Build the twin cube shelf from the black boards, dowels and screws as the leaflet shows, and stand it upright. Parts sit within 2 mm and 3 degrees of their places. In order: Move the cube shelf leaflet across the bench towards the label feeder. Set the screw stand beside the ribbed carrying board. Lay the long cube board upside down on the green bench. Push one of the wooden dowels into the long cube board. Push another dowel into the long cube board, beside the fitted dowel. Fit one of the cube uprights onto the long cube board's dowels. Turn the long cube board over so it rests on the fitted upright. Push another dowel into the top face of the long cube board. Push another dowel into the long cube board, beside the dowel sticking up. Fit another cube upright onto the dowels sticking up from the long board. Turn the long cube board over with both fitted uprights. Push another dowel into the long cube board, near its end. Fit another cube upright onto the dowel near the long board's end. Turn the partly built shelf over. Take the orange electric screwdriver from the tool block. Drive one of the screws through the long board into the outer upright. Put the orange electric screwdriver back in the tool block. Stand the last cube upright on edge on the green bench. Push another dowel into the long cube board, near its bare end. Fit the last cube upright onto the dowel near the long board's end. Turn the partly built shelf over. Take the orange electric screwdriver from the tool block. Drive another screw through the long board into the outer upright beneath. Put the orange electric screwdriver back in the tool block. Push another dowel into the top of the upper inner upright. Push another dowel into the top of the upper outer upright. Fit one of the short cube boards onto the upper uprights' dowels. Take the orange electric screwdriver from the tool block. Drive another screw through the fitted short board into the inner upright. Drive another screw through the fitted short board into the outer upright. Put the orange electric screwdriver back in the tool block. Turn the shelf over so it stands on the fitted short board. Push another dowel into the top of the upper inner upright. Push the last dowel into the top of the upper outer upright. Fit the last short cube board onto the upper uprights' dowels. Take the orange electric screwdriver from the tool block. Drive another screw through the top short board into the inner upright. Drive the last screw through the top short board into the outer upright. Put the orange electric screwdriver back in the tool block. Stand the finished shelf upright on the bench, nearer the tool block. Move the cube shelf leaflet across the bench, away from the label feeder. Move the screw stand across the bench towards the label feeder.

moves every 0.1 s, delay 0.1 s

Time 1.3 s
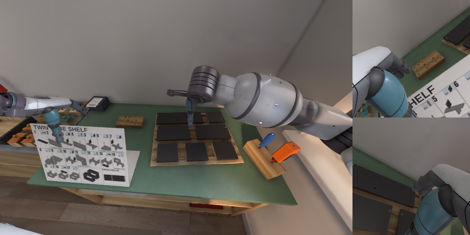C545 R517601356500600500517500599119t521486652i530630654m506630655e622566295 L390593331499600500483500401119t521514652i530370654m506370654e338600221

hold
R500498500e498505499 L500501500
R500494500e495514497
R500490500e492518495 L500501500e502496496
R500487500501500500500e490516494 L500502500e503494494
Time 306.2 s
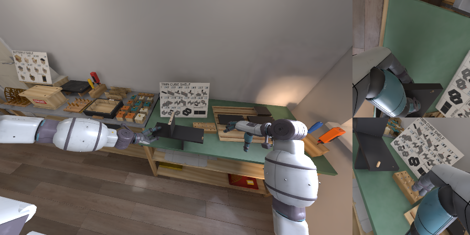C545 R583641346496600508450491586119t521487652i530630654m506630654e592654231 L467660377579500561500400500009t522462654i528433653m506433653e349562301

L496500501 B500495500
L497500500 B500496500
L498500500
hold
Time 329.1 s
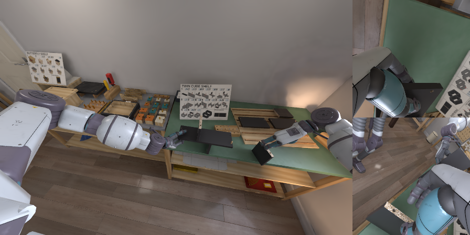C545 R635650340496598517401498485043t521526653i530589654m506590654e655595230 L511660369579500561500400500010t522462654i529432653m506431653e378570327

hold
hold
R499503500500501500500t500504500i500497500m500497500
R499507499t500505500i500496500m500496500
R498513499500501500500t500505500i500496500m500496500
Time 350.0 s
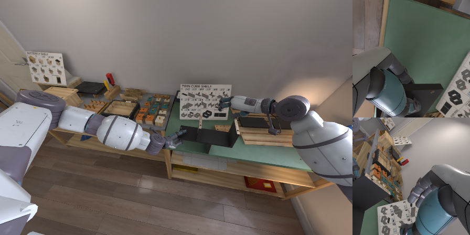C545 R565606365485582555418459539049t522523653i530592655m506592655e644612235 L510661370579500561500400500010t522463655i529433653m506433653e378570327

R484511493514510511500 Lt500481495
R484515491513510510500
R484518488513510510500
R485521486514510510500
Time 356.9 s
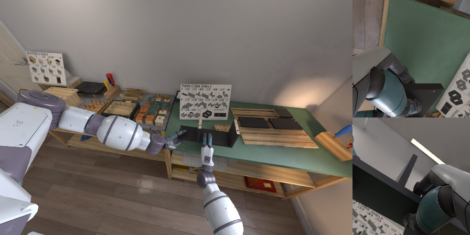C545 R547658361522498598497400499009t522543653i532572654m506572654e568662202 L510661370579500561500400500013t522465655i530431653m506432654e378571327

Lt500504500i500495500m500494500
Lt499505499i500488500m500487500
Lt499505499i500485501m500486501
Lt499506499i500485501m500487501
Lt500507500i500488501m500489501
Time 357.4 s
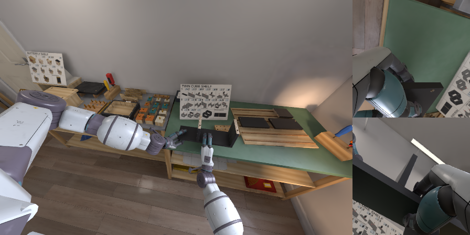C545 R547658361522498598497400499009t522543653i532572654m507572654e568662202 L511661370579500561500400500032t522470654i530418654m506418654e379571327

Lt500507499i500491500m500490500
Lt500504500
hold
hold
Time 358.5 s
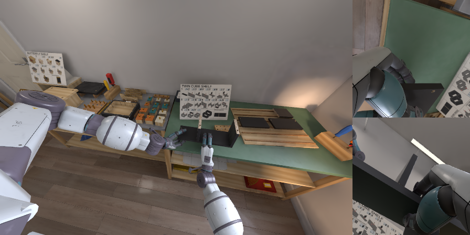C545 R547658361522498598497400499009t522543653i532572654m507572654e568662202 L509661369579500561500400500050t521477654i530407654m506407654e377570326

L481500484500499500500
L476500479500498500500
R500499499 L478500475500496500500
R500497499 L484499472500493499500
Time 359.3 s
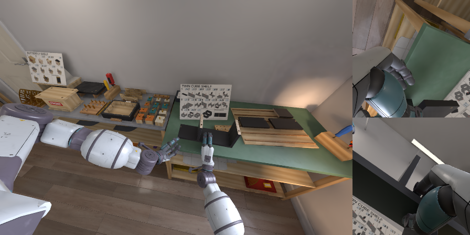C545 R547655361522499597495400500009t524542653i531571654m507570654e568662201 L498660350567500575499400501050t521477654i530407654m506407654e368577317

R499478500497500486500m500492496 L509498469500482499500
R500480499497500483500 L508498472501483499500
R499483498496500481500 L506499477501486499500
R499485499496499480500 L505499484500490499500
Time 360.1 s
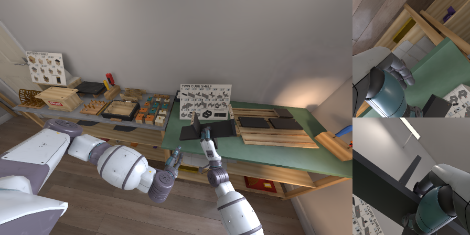C545 R546641361522499598447416511009t524542653i532571654m506570654e583658195 L501659336541499591497400500050t521477654i530407654m506406654e383597318

R498491500496500481500
R498492499496499480500
R499494499496499480500
R498495500496500481500
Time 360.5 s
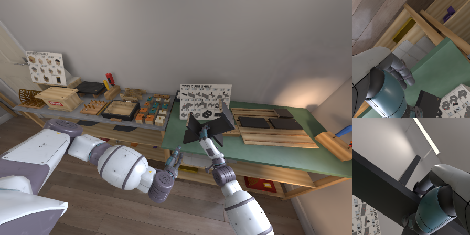C545 R545639361522499598428432515009t524542653i532571654m506570654e588656195 L501659336541499591497400500050t521477654i530407654m506406654e383597318

R498496500495500481500
R497496499495500481500
R498496499496500481500
R498497500496500481500
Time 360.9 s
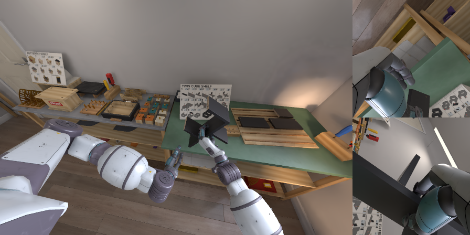C545 R544638361522499598413456519009t524542653i532571654m506571654e595653196 L501659336541499591497400500050t521477654i530407654m506406654e383597318

R499497500495499481500
R498497500495499481500
R497498500496500481500
R497499500496500481500
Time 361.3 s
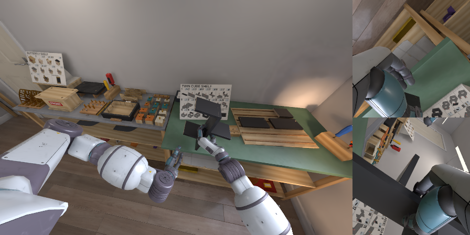C545 R543638361521499598404483521009t524542653i532571654m506571654e603650199 L501659336541499591497400500050t521477654i530407654m506406654e383597318

R497498500495500481500e515493513
R497498500495500481500
R497498500495500481500
R498498500495500481500
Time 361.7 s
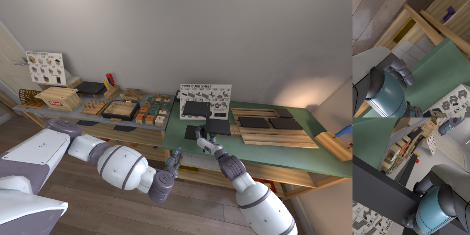C545 R542637361522499598403511522009t523543653i532571654m506572654e609647203 L501659336541499591497400500050t521477654i530407654m506406654e383597318

R498498500496500481500
R497499500496500481500
R497500500495500481500
R498499500495500482500
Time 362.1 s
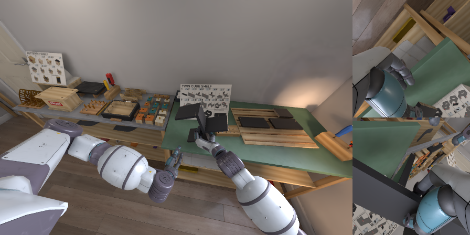C545 R541638361522499598410539520009t522543653i532571654m506573655e614644211 L501659336541499591497400500050t521477654i530407654m506406654e383597318

R498500501495500482500t503533486i497478490m500487495e504495522
R498501501495500481500
R497501500495500481500
R497502500495500482500
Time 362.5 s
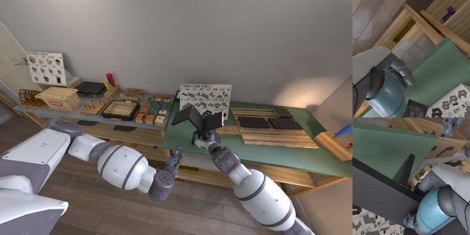C545 R541639362522500598427566516009t521543653i529571654m505574655e618641223 L501659336541499591497400500050t521477654i530407654m506406654e383597318

R497503500496501482500
R498503500496501481500
R497505500495500481500
R498505500495500482500
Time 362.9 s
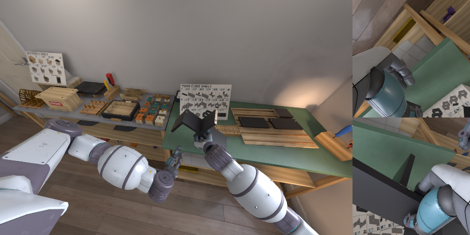C545 R540641362522500598448585511009t520543652i529571654m505574655e617641232 L501659336541499591497400500050t521477654i530407654m506406654e383597318

R498507500495501482500t506532486m501485493
R498508500495501481500
R498509500495501481500e488504517
R498510500496500481500e488504515
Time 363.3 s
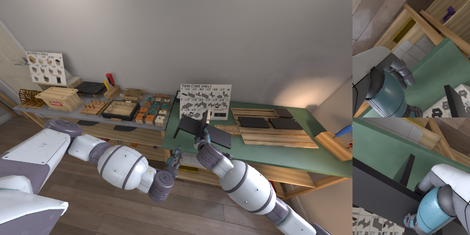C545 R539645362523501597473596505009t520544652i529572654m505574655e613641240 L501659336541499591497400500050t521477654i530407654m506406654e383597318

R498511499496500483500
R499509500496501484500
R499506500497501487500
R499505500498501492500
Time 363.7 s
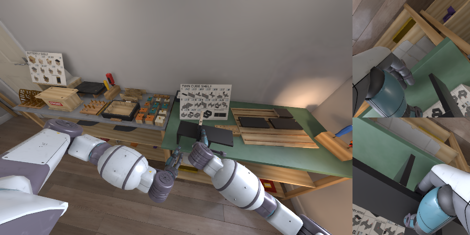C545 R539649362523501597494600500009t521544652i529572654m505574655e610642244 L501659336541499591497400500050t521477654i530407654m506406654e383597318

R499503500499501496500
hold
R500499499500500500500
hold
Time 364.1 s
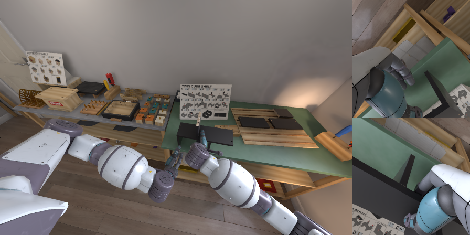C545 R539650362524501597500600499009t520544652i529572654m505574655e608642246 L501659336541499591497400500050t521477654i530407654m506406654e383597318

hold
hold
hold
hold
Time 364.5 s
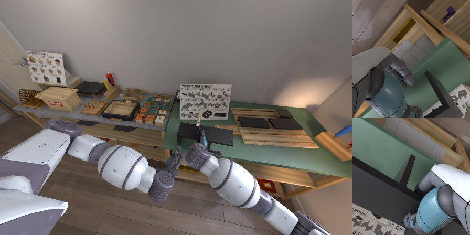C545 R539650362524501597500600499009t521544652i529572654m505574655e609642246 L501659336541499591497400500050t521477654i530407654m506406654e383597318

L500498500
L500497500
hold
Rt507531487
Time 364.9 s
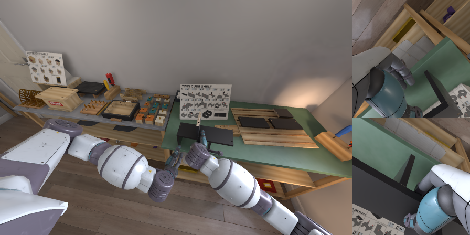C545 R539650362524501597500600499009t521544652i529572654m505574655e609642246 L501659336541499591497400500050t521477654i530407654m506406654e383597318

hold
hold
hold
hold
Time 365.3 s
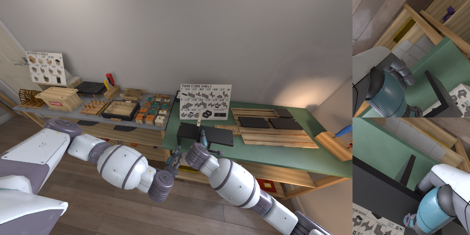C545 R539650362524501597500600499009t521544652i529572654m505574655e609642246 L501659336541499591497400500050t521477654i530407654m506406654e383597318

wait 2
R500500500500499501500
R500503500499499502500
R500506499498499503500
R499509499497499503500
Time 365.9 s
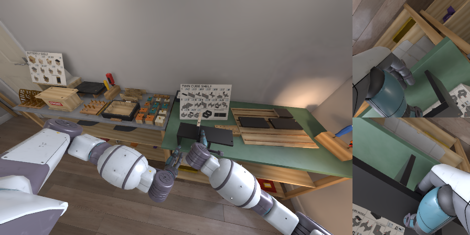C545 R539651362523503597498600497009t521544652i529572654m505574655e609642245 L501659336541499591497400500050t521477654i530407654m506406654e383597318

R500509499 L500500500
R500509500499499501500
R500508500
R500507500
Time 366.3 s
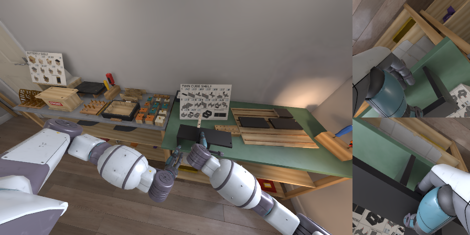C545 R538655362522506597496600495009t521544652i529572654m505574655e610642244 L501659336541499591497400500050t521477654i530407654m506406654e383597318

R500505499
R500503499
R500502499
hold
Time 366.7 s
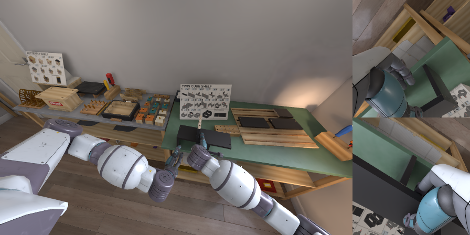C545 R539658362521506598496600495009t522543652i529572654m505573655e610642244 L501659336541499591497400500050t521477654i530407654m506406654e383597319

hold
R500502499t504524491i500483493m501490495
R500501500t501509497i500494498m500497498
R500500500t500500499i500501500m500501500
R500499499t501500500
R499498497t501500500i500501500m500501500
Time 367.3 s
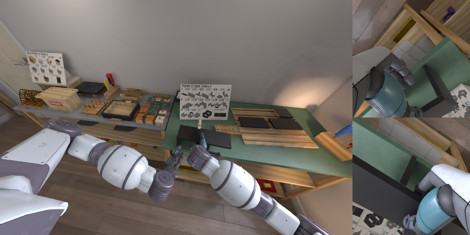C545 R539658362521506598496600495013t521541652i529573655m505574655e610642244 L501659336541499591497400500050t521477654i530407654m506406654e383597318

R498498494i500501500m500501500
R497498486501500500500t500498500i500503500m500503500
R495498477t499494500i500507499m500507499
R493498468t499491500i500511499m501511499
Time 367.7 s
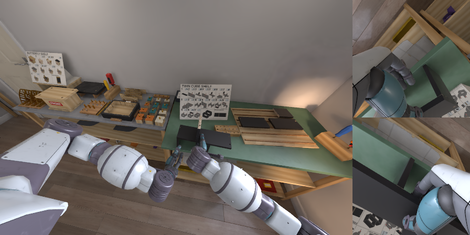C545 R538657358521505598496600495016t522540653i529576655m505577655e610642242 L501659336541499591497400500050t521477654i530407654m506406654e383597318

R493497463t500489501i500512500m501511500
R492493463t500489500i501511500m500510500
R492486467t500490500i501508500m500508500
R494475476
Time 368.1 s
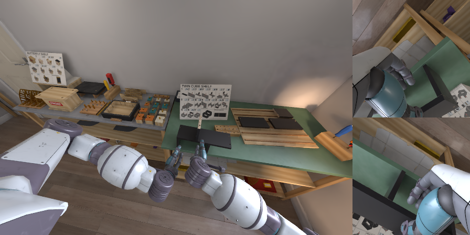C545 R534655343521505598496600495042t521528653i530589654m506590654e611643235 L501659336541499591497400500050t521477654i530407654m506406654e383597319

R496465485
R498460494
R500461499
R500469501
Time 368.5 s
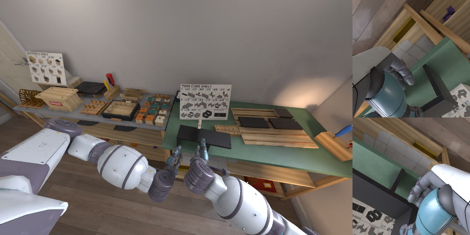C545 R533642337521505598496600495050t521523653i530593654m506593654e611644235 L501659336541499591497400500050t521477654i530407654m506406654e383597319

R500479502
R500490501e495502504
hold
hold
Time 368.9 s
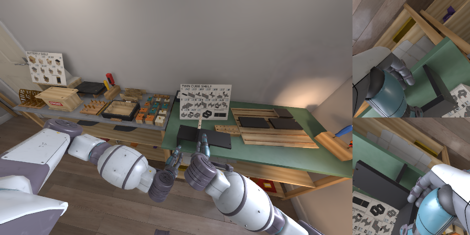C545 R533634337521506598496600495050t521523653i530593654m506594654e609643240 L501659336541499591497400500050t521477654i530407654m506406654e383597318

hold
hold
B500498500
B500494500
B500489500
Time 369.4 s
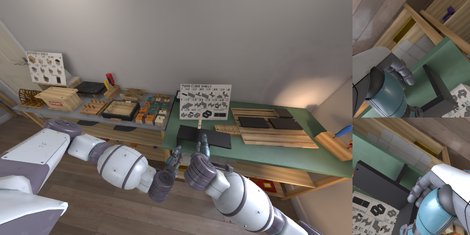C545 R533634337521505598496600496050t521523653i530593654m506594654e610644239 L501659336541499591497400500050t521477654i530407654m506406654e384597318

B500484500
B500479500
B500475500
B500472501
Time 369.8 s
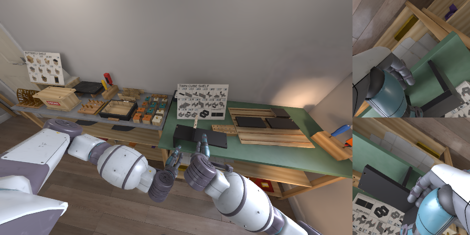C545 R533634337521505598496600496050t521523653i530593654m506594654e608644239 L501659336541499591497400500050t521477654i530407654m506406654e382597319

B500469501
B500466500
B500463500
B500462500
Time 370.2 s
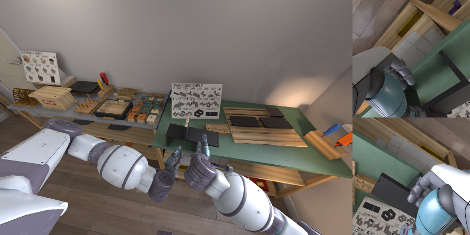C545 R533634337521505598496600496050t521523653i530593654m506594654e607644240 L501659336541499591497400500050t521477654i530407654m506406654e382597319

B500461501
B500460500
B500460500
B500461500
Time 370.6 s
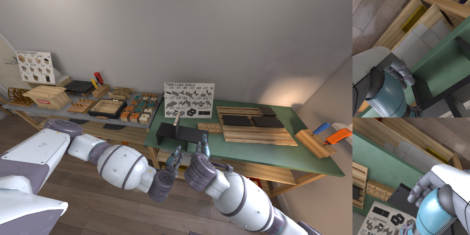C545 R533634337521505598496600496050t521523653i530593654m506594654e609644239 L501659336541499591497400500050t521477654i530407654m506406654e383597318

B500462501
B500463501
B500465500
B500468500
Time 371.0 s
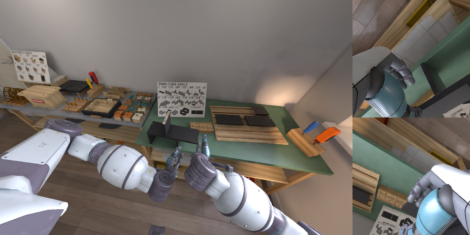C545 R533634337521505598496600496050t521523653i530593654m506594654e607644240 L501659336541499591497400500050t521477654i530407654m506406654e381597319

B500472500
B500476501
B500480500
B500484500
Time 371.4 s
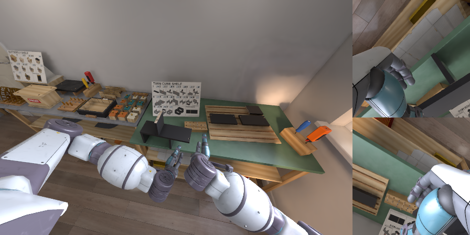C545 R533634337521505598496600496050t521523653i530593654m506594654e608644239 L501659336541499591497400500050t521477654i530407654m506406654e382597319

B500488500
B500493500
hold
hold
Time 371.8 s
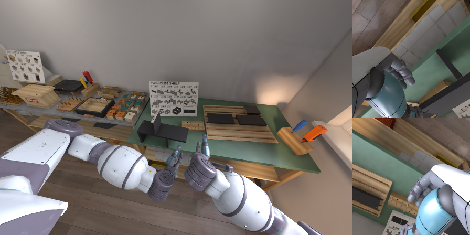C545 R533634337521505598496600496050t521523653i530593654m506594654e608644239 L501659336541499591498400500050t521477654i530407654m506406654e382597319

hold
hold
hold
R504501504500502501500t500499500i500501500m500501500
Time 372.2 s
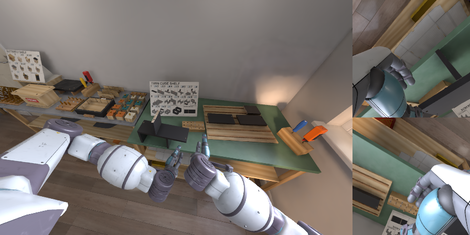C545 R533634337521505598496600496050t521523653i530593654m506594654e609644239 L501659336541499591497400500050t521477654i530407654m506406654e383597318

R507503510500504503500t500495500i500505500m500504500
R512505518501506506500t500492500i500508500m500507500
R517507525501509509500
R523509532501512511500
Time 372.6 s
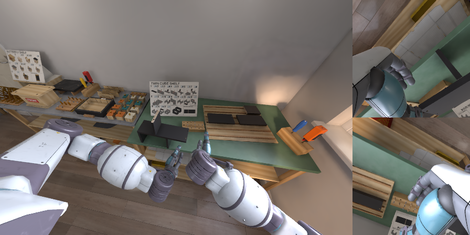C545 R537635343527506596490599497061t521517653i530599654m506599654e609644240 L501659336541499591497400500050t521477654i530407654m506406654e383597318

R527509535502514512500
R529509535502514512500
R529509534502514513500
R530508532502514513500
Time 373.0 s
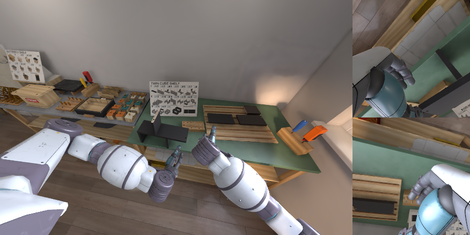C545 R549639356544510589473596503066t521515653i530601654m506601654e606645241 L501659336541499591497400500050t521477654i530407654m506406654e383597318

R531507530502513513500e492504504
R533505527502513513500e493503503
R533504525502513513500e494502503
R535501522502513513500e496500503
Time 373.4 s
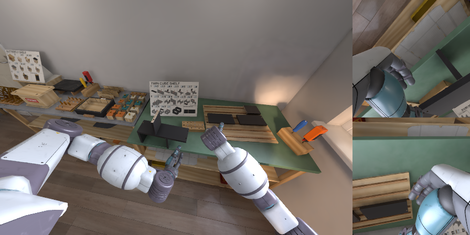C545 R564642369560518578455588514066t521515653i530601654m506601654e603646244 L501658336541499591497400500050t521477654i530407654m506406654e383597318

R536502519502513514500
R538501515502513514500
R540498512502513514500
R542496509502513514500
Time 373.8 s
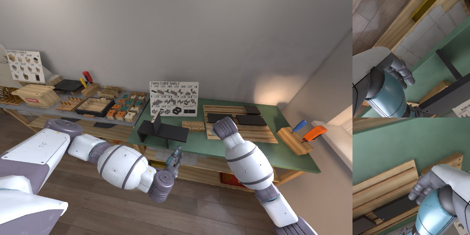C545 R580643376569529566442577526066t521515653i530601654m506601654e602646244 L501659336541499591497400500050t521477654i530407654m506406654e383597318

R544496507502513514500e502500499
R545494504502513514500e502500498
R545493501502513514500e504499498
R547490498502513514500e506497498
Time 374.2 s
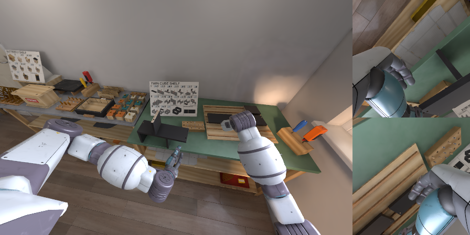C545 R597642377573541555434566537066t521515653i530601654m506601654e603646244 L501659336541499591497400500050t521477654i530407654m506406654e383597318

R548491495501512515500e507497497
R549489493501512515500e508496498
R550488492501513514500e508495499
R550488491501513514500e508495500
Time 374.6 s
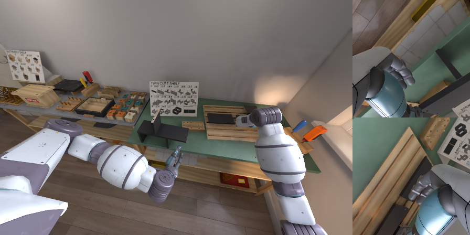C545 R616638374571556544430550551066t521515653i530601654m506601654e606644243 L501659336541499591497400500050t521477654i530407654m506406654e383597319

R550487490501513514500e509494502
R550487488501512515500e509494503
R551486488500512515500e510492506
R550487488500513514500e510491508
